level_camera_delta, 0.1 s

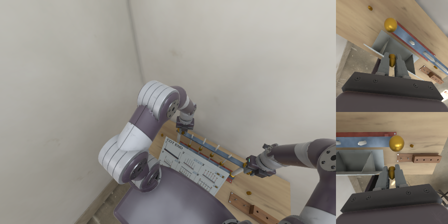R 416 653 162, 1 100 -1, 92 -1 -39, 19. L 93 623 378, -1 100 1, 99 1 -14, 19. Base. Camera 969, 0 75 66, 100 0 0

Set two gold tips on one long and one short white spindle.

R483498537501488501481 L556500488500517499481 B500500500
